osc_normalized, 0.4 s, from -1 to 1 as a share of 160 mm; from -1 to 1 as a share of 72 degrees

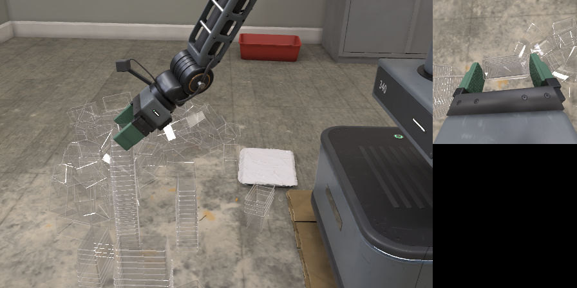R 685 -84 292, 75 15 -65, 20 -98 -1, 85. Camera 491 752 681, 0 -90 -44, -100 -1 2

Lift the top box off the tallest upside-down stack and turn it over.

[0.001, 0.003, 0.050, 0.000, 0.000, 0.000, -0.65]
